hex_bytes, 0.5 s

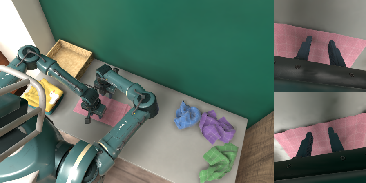R -114 1081 569, -1 100 -4, 93 0 -37, 36. L -161 1080 453, 1 100 1, -92 1 39, 38. Base. Camera 1911, 4 88 48, 100 -5 0

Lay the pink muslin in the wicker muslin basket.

800800800800800800ACF80D7F487A800800800A70800800800
